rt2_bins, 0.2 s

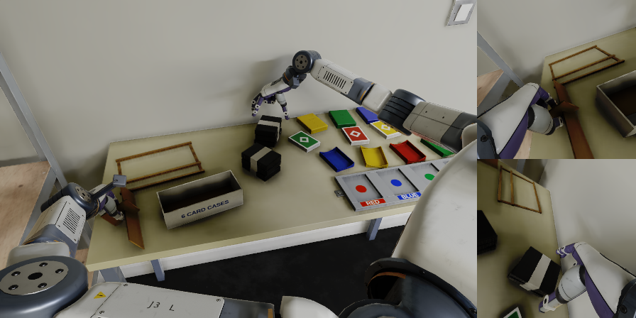R 742 -323 85, 0 0 -100, 86 52 0, 96, tips 15 -12 123, 24 106 124, 7 106 125, -10 40 66, -22 40 59. L 710 266 45, -2 -31 -95, -97 25 -6, 2, tips 16 -35 125, 16 -60 125, 7 -45 64, -10 -42 56, -22 -41 52. Base. Camera 69 378 671, 60 -49 -63, -65 -76 -3

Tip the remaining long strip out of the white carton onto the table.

0 128 128 128 128 128 128 0 128 128 128 128 128 128 128 128 128 128 128 128 128 128 128 129 131 135 128 128 128 218 127 127 129 128 129 129 128 128 131 128 128 131 127 128 129 128 128 128
